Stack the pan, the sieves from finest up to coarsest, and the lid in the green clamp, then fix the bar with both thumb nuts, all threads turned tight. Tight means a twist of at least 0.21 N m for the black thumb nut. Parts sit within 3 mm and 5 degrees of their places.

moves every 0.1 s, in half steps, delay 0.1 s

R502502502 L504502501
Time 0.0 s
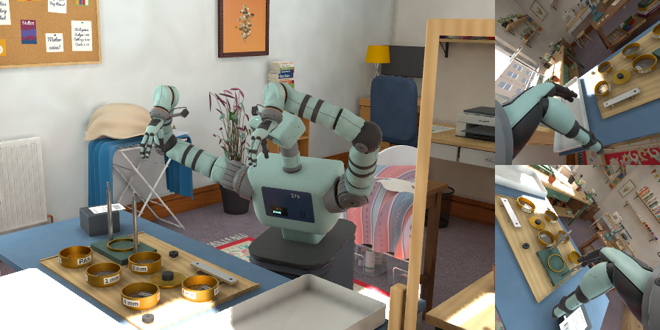C513 R421601743500600500455500411081t513490603i518589604m503590605e422611816 L508591675500600500545500589081t513510603i518411604m503410605e586577679

Rt500499500i500502500
Rt500493497i500508496m500505498
Rt500486493i500516491m500512493
Rt499483489i500517488m500514490
Rt500486489i500516488m500513490
Rt500491492i500507493m500511492
Rt500496495i500505495m500508494
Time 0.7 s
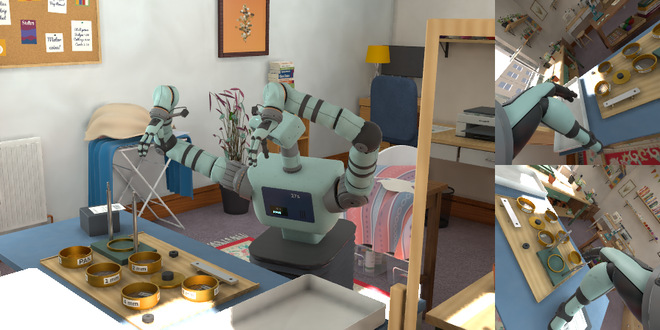C513 R421601743500600500455500411081t512473594i518605595m503603596e422611816 L508591675500600500545500589081t513510603i518411604m503410605e586577679

Rm500504497
Rt500499499
R505496503 L505494503e500484512
R505480507498500500500e498478490 L505476507498500502500e509458529
R506460509e499460492 L508458511e513438538
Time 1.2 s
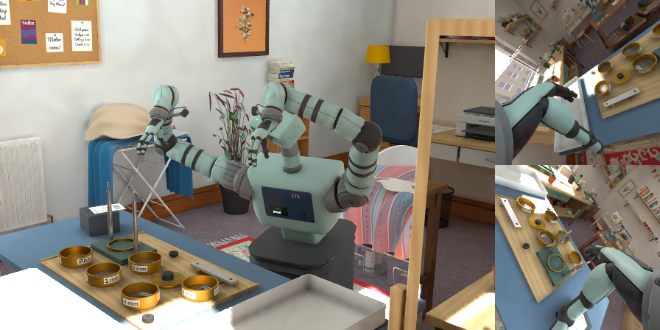C513 R421601743500600500455500411081t512469589i518610590m503610591e422611816 L508590675500600500545500589081t513510603i518411604m503410605e587576680

R507448507498500502500e503444491 L508448509498500500500e509432537
R505450503e505436495 L505450503e504436532
R502458498e508436501 L502460498e500444524
R501466496e509440504 L501468494e499450518
R501472494e509442506 L501472494e499454514
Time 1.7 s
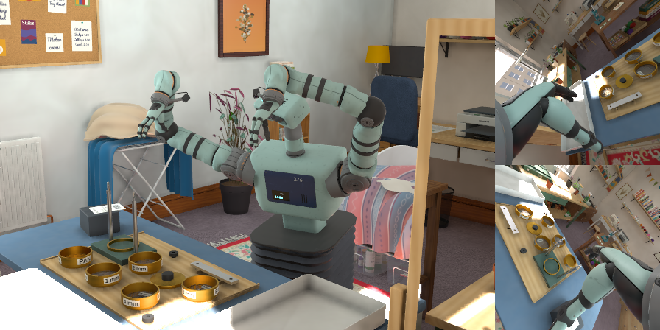C513 R422588745500600499455499411081t512469589i518610590m503610591e423598817 L508576677500600499545501589081t513510603i518411604m503410605e590559689

R499480494500500500500e508446509 L501482494502500500500e500458510
R499496496502500500500 L501498496e497476505
L502506498
L502506498
hold
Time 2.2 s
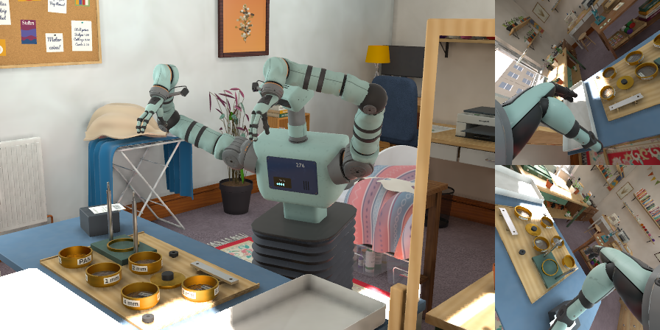C513 R421584744500600500455500411081t512469589i518610590m503610591e425589820 L508573675500600500545500589081t513510603i518411604m503410605e591551690

hold
B501500499
B509502495
B523506488
B536509480
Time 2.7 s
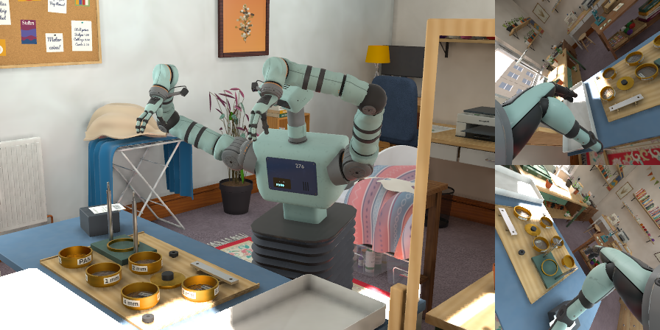C513 R421583744500600500454500411081t512469589i518610590m503610591e424589819 L507572675500600499546501589081t513510603i518411604m503410605e590551688

B543510476
B544510476
B539509479
B526506485
hold
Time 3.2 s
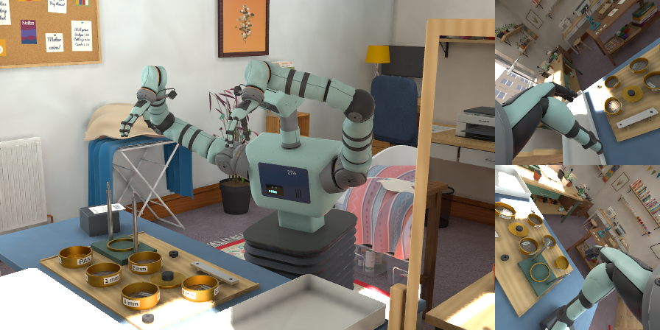C513 R411584730500600501447501415081t512469589i518610590m503610591e422590808 L491574654500600501553499585081t513510603i518411604m503410605e576551665

hold
hold
hold
hold
hold
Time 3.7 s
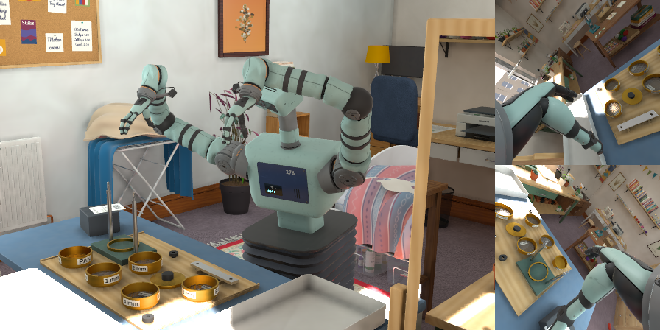C513 R411583733500600500446500416081t512469589i518610590m503610591e421589807 L490572657500600499554501584081t513510603i518411604m503410605e574551662

hold
hold
hold
hold
hold
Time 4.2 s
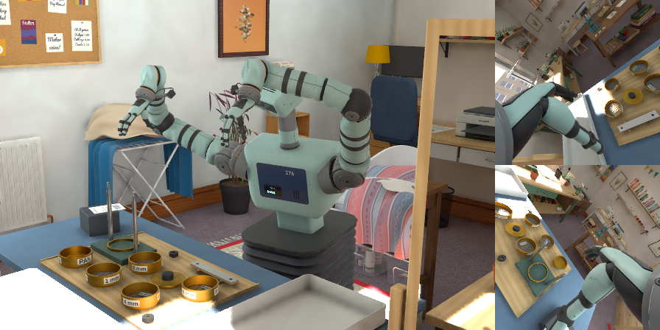C513 R410583732500600500446500416081t512469589i518610590m503610591e421590807 L490572655500600500554500584081t513510603i518411604m503410605e574551662

R500502498
R498502500500502498500
R492502503498502498500
R487502506495504497500
R481504506495506495500
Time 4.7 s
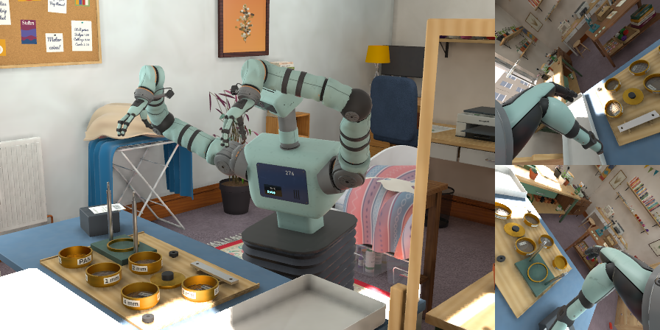C513 R409584731501600500446500416081t512469589i518610590m503610591e421590807 L490573655500600500554500584081t513510603i518411604m503410605e574551662

R474506505495506493500
R470506503495506493500e494502491
R466508502494508491500e489508486
R462510501494508491500e492506487
R460514501492508489500e494504491
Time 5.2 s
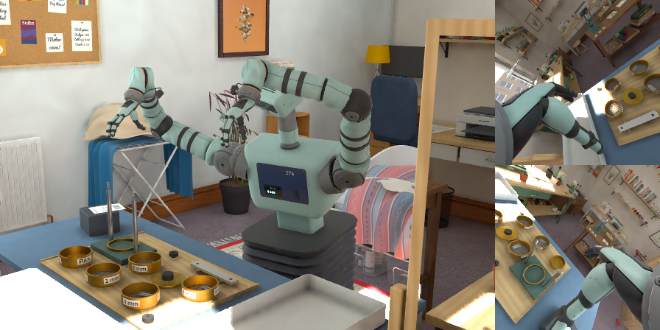C513 R401585732509599494441500420081t512469589i518610590m503610591e420593807 L490573655500600500554500584081t513510603i518411604m503410605e574551662

R457518498492508487500e492506487
R456520492494508487500e488504478
R457522486494506489500e490502479
R460524481494506489500e489498475
R463524476496506489500e488496470
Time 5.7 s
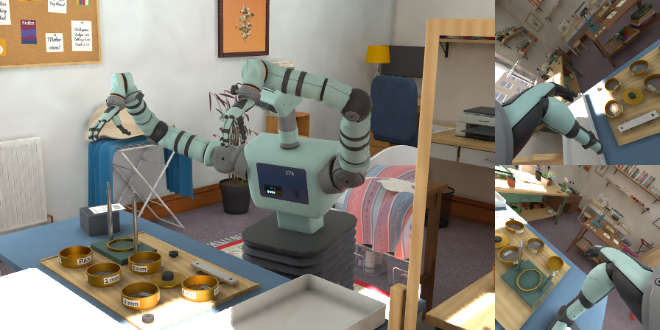C513 R388589729520597487435503424081t512469589i518610590m503610591e416598803 L490573655500600500554500584081t513510603i518411604m503410605e574551662

R466522472496504491500
R472522467497502492500e490492465
R478520457499502494500e488490455
R488520443499500492500e486490444
R503522426499496492500e487488437
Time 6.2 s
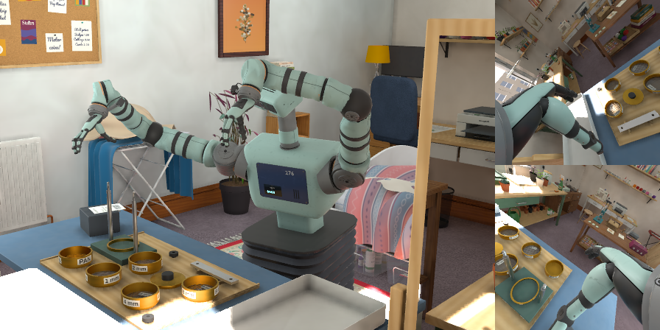C513 R378595720530594485434509425081t512469589i518610590m503610591e413598794 L490573655500600500554500584081t513510603i518411604m503410605e574551662

R515520414499494494500e490484435
R523512413500496498500e494476434
R528506418500496502500e501468441
R526498428501496506500e506460442
R518492442504494511500e510456445
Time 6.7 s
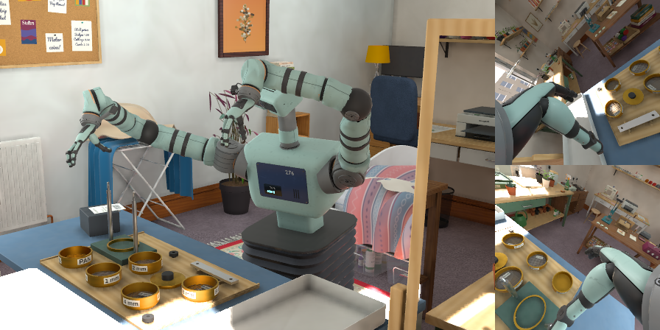C513 R381598697535593487438513423081t512469589i518610590m503610591e411592779 L490573655500600500554500584081t513510603i518411604m503410605e574551662

R507486458506494519500e514454457
R499480472506496523500e518452464
R493476483507498525500e519454468
R492474491507498525500e520456474
R491474497506500523500e518460478
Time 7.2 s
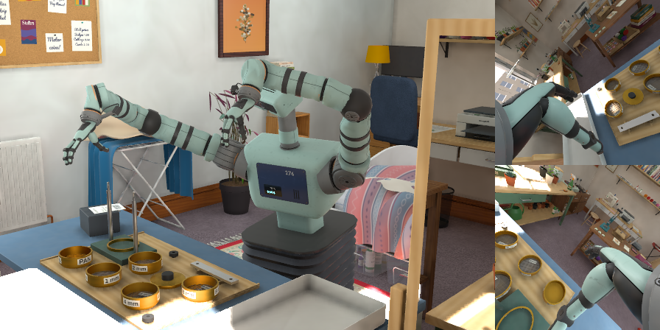C513 R380594686519598494439507421081t512469589i518610590m503610591e414581769 L490573655500600500554500584081t513510603i518411604m503410605e574551662

R492474499506500519500e519466480
R492476501505500515500e519470484
R493480505503502514500e514476485
R497484505502502510500e512482488
R501492504501500506500
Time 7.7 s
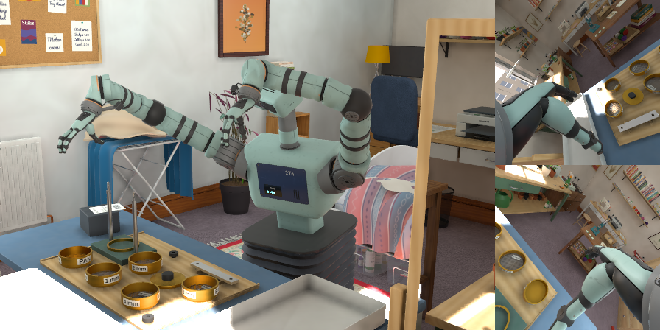C513 R376587686503600499439501421081t512469589i518610590m503610591e418573768 L490573655500600500554500584081t513510603i518411604m503410605e574551662

hold
hold
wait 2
R506502501
R509502503
hold
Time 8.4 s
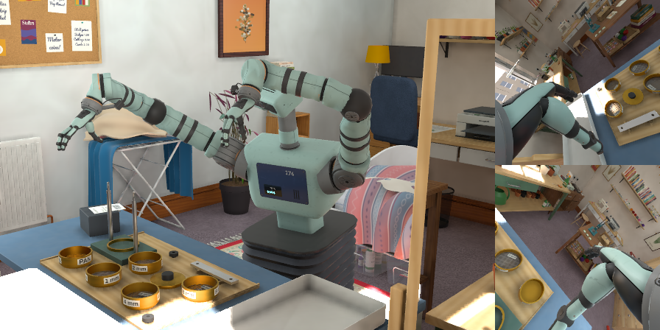C513 R376586687500600500439500421081t512469589i518610590m503610591e419572768 L490573655500600500554500584081t513510603i518411604m503410605e574551662

hold
hold
R504518499500508500500 L523502494500496500500
R501536496500516500500 L546502484500492500500
R499550494500522500500 L567502476500490500500
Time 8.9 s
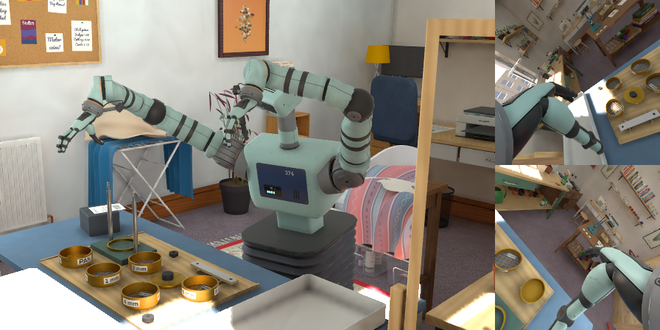C513 R376589686500600500435500424081t512469589i518610590m503610591e419573768 L493573654500600500552500585081t513510603i518411604m503410605e576551662

R497562492500528500500 L582502469500488500500
R495572493500532500500 L589502465500486500500e563514489
R495574493500532502500 L591502465500484500500e561520487
R494574491500532502500 L591502463500484498500e560520493
R494574491500532500500 L591502463500484498500
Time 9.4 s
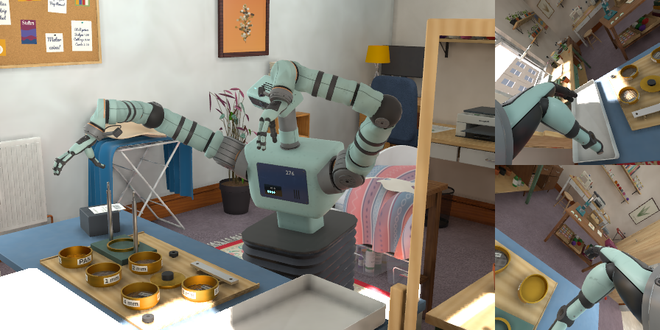C513 R374607684500600500417500445081t512469589i518610590m503610591e417576768 L515573645499600500541501591081t513510603i518411604m503410605e594555658

R494572491500532500500 L585500466502484498500
R494572491500532500500e503502463 L578500470502486498500
R495574493500534500500 L563502476500490498500e530520495
R495572493500534500500 L544502486500494498500e515516493
R492572491500532500500 L521502492500496498500
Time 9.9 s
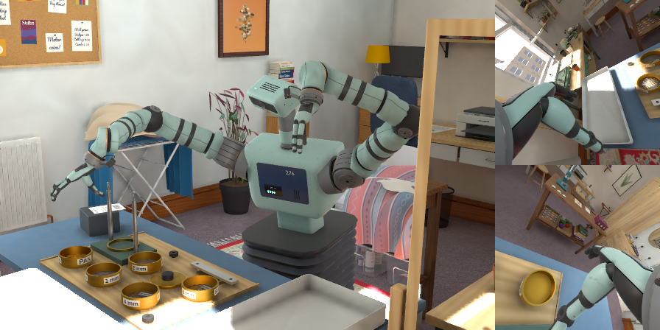C513 R372627681501600500403501474081t512469589i518610590m503610591e416578761 L535573636500600500530500595081t513510603i518411604m503410605e610562658

R492574491500532500500 L506502499
R493574493500532502500
R493572493500532502500
R495574493500528500500
R497574494498524500500
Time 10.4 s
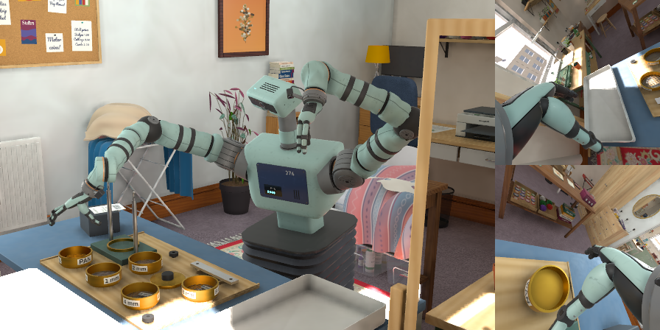C513 R369647678501600501400501504081t512469589i518610590m503610591e417584748 L536573636500600500529500596081t513510603i518411604m503410605e611563658

R498560498498514502500
R500542500500506502500
R502522502
hold
hold
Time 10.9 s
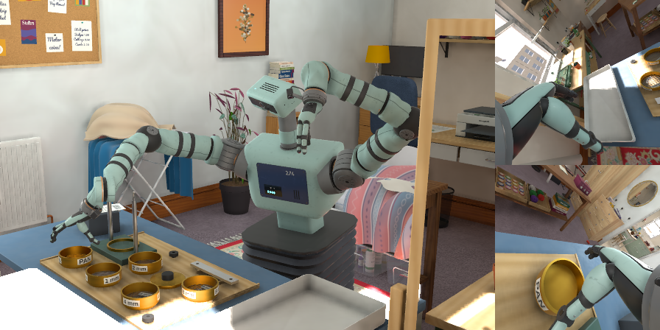C513 R369659678500600501401500514081t512469589i518610590m503610591e417591741 L536573636500600500529500596081t513510603i518411604m503410605e611563658

hold
hold
hold
R500500502
R498500502 L503504504
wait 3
R502518502t500504504i500495504m500495504
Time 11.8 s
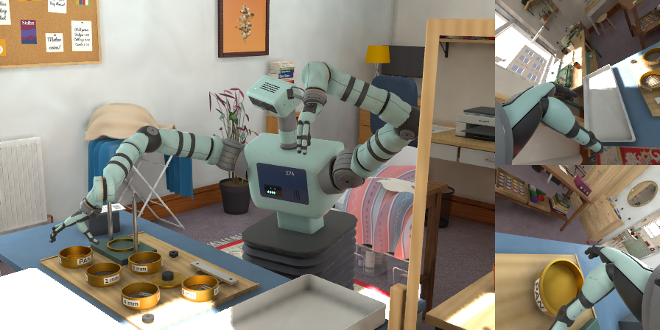C513 R368659678500600500401500514081t512469589i518610590m503610591e417592741 L536573636500600500529500596081t513510603i518411604m503410605e611563658

R502536502
R502540502i500495504m500495504
R503534504498500500500t500503502i500495504m500495504e503506491
R501520504i500495504m500495504
Rt500502502i500495504m500495504
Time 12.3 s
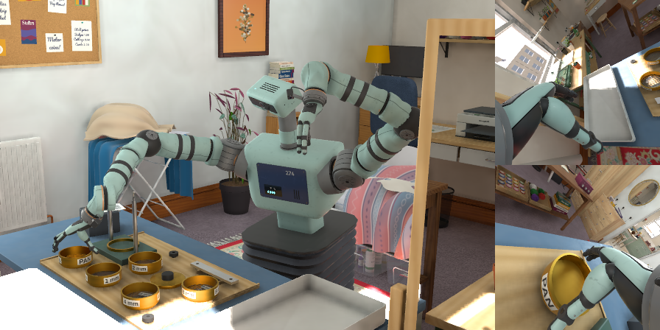C513 R368667678500600500401500514081t512473593i518604594m503605596e417595739 L536573636501600500529500596081t513510603i518411604m503410605e611563658

Rt500503502i500495504m500495504
Rt500503502i500494503m500495503
Rt500504502i500493504m500494503
Rt500504503i500493504m500494503
Rt500504503i500501500m500495503
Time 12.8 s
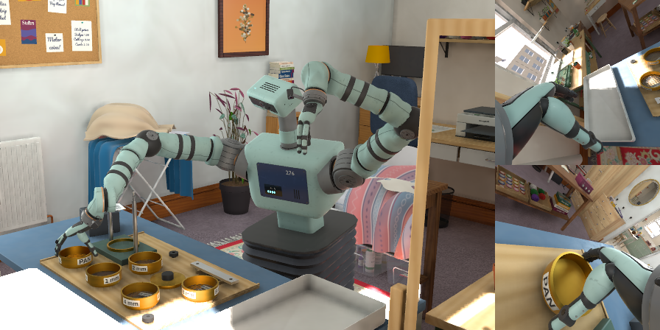C513 R368667678500600500401500514081t512477596i518596600m503597601e417595739 L536573636500600500529500596081t513510603i518411604m503410605e611563658

Rt500504502i500501499m500495502
Rt500504502m500499500
Rt500504502
Rt500502501i500499501
Rt501504501i500495502m500496501
Rt501510503i500491504m500493502
Rt501514504i500488504m500491502
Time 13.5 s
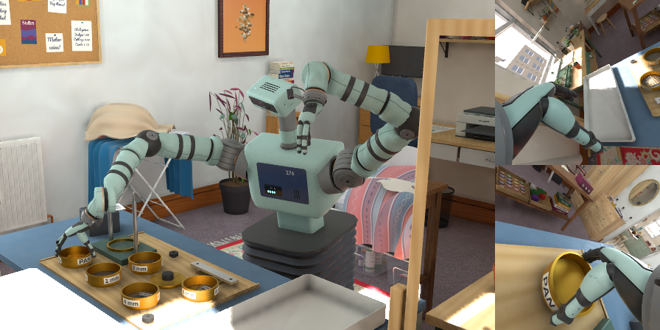C513 R368667678500600500401500514081t513484600i518595601m503593603e417595739 L536573636500600500529500596081t513510603i518411604m503410605e611563658

hold
Rt500514504m500492502
R502498502i499491503
R502478502
R502454502m501491501
R505426505500498500500
R512410508500492500500
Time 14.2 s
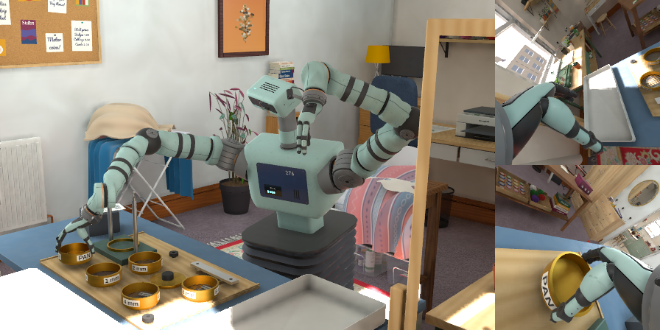C513 R368662678500600500401500514081t513486601i518594601m503593604e417592741 L536573636501600500529500596081t513510603i518411604m503410605e611563658

R521414516500482502500
R533430524500472502500
R537440526498466502500
R538446528498464502500t498512503
R538450528500466502500
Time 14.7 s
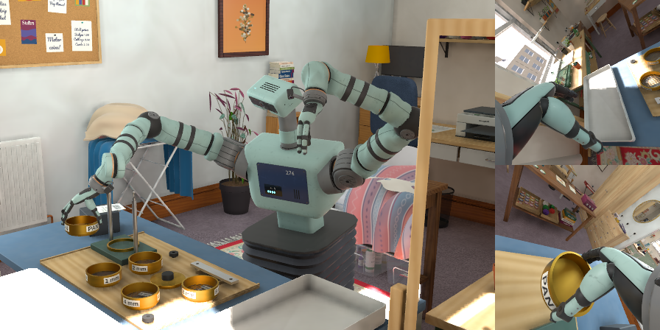C513 R375641682498600499400498494081t513486601i518594601m503593604e416581756 L536573636500600500529500596081t513510603i518411604m503410605e611563658

R540450527500466502500e503480560
R540450527498466502500e505484560
R540450527498464502500
R540450527500464502500
R540448527500466502500
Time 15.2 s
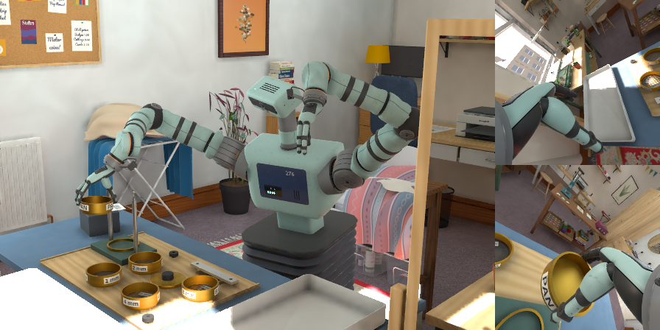C513 R385627689496600497408495461081t513485601i518594601m503593604e416578775 L536573636500600500529500596081t513510603i518411604m503410605e611563658

R540448527500466502500
R540450527500464502500
R540452527498464502500
R537462526498466500500
R533500523500470500500
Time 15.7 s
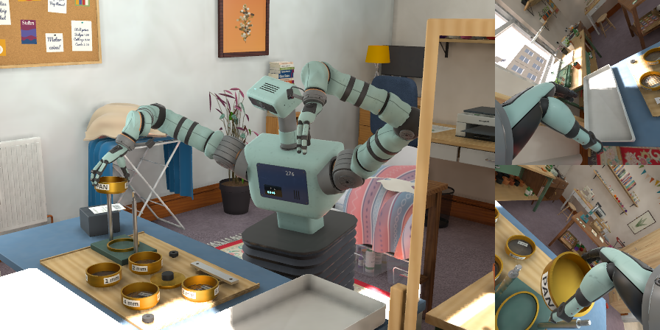C513 R395613696494600494426492433081t513485601i518594601m503593604e417580789 L536573636500600500529500596081t513510603i518411604m503410605e611563658

R528544519500476502500
R516580511
R505598505500496500500
R502602502
R502602502
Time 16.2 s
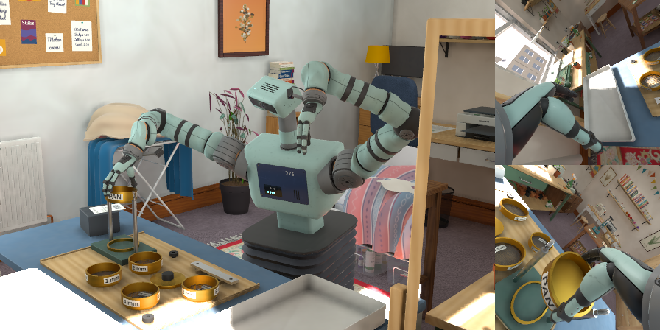C513 R401626700494600493439491421081t513485601i518594601m503593604e417586796 L536573636500600500529500596081t513510603i518411604m503410605e611563658

R502600502e493502483
R502592502e492500481
R502572502t498512503i500490503m501490502e494498479
R502550502e495502483
R502526500
